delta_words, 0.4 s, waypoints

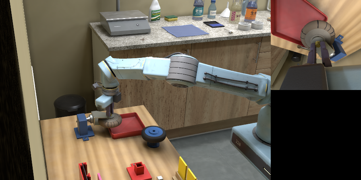R -93 694 1186, -1 100 0, -49 -1 -87, 12. Base. Camera 795, 1 45 89, 100 -2 0

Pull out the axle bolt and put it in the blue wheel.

R left 5 up 2 ccw 49 close 12 B501500500
